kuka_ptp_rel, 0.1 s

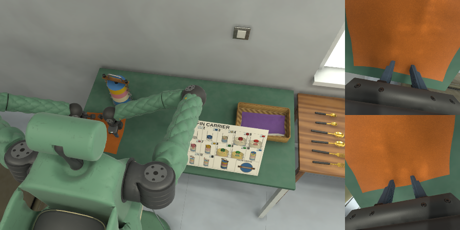R joints 72 9 -115 100 -115 67 8, 540 165 28, 0 1 -100, 100 4 0, 42. L joints 75 63 -122 116 59 -54 -23, 530 373 21, -1 0 -100, -100 -4 1, 40. Torso joints 884. Base. Camera -227 -406 1672, 49 14 -86, 20 -98 -5

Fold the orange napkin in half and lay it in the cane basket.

L: PTP_REL {A1 -0.10, A2 -0.04, A3 0.00, A4 -0.14, A5 -0.04, A6 0.11, A7 -0.04}
